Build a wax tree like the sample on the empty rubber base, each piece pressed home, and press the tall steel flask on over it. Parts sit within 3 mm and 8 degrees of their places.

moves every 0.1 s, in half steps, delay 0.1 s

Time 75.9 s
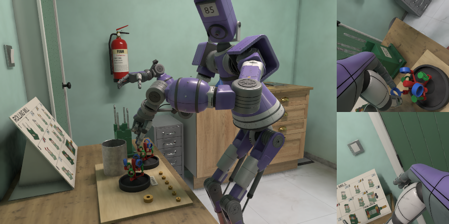C513 R448538581476549416403484518096t515488623i521606624m504606625r487607622e526580609 L470580476465591478529488405008t516470625i515439626m507455563r489457556e562534446

L500508500
L500508500
L500508500
L500504500
hold
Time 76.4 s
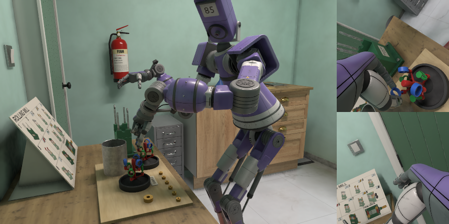C513 R448538581476549416403484518096t515488623i521606624m504606625r487607622e526580609 L470581476466591476528486405008t516470625i515439626m507455563r489457556e561535447

Lt500489497
hold
Lt500492498i501507498
L500502500t500497499i500503499
L500504500t500501500i500499500
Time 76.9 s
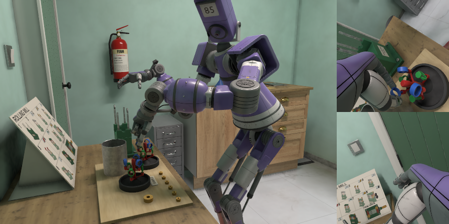C513 R448538581476549416403484518096t515488623i521606624m504606625r487607622e526580609 L470582476466591476528486405008t516470625i515439626m507455563r489457556e561535447

Li500499500
L499500498t501502500i500498500
L497492500502500493500t501502500i500498500
L497482500505498484500t501504500i500496500
L494474502510496476500t500502500m500500502r500501502
